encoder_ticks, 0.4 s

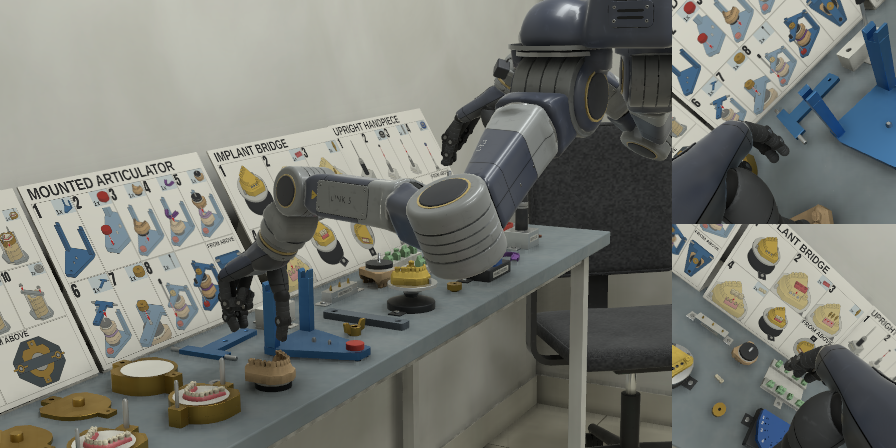R joints 69 68 -64 128 58 -98 42, 410 -247 238, 0 0 -100, 100 0 0, 96, tips 15 -12 123, 21 106 124, 4 106 125, -13 107 122, -28 104 102. L joints 84 66 -97 102 57 -52 13, 477 331 73, 0 0 -100, -99 17 0, 70, tips 15 -4 124, 24 -89 125, 6 -90 125, -10 -40 66, -22 -40 59. Torso joints 580. Base. Camera -436 1566 521, 52 -83 -19, -85 -53 -2
2837,2822,1320,3508,2710,934,2530,96,15,-12,123,21,106,124,4,106,125,-13,107,122,-28,104,102,3001,2796,944,3210,2695,1454,2199,70,15,-4,124,24,-89,125,6,-90,125,-10,-40,66,-22,-40,59,580,0,0,2048

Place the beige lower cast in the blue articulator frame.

2837,2822,1320,3509,2710,934,2530,96,15,-12,123,21,106,124,4,106,125,-13,107,122,-28,104,102,3087,2812,926,3234,2772,1470,2088,71,15,-4,124,24,-90,126,6,-89,125,-10,-40,66,-22,-40,59,580,0,0,2048
